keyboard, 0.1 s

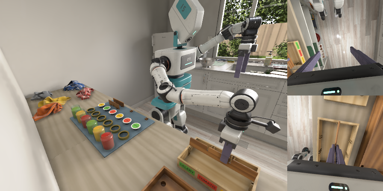R 288 458 362, -2 100 3, -72 0 -70, 4. L 560 238 760, 0 100 0, 72 0 69, 128. Base. Camera 1419, -3 42 91, 100 7 0

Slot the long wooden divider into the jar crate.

R> f1 e1 x4
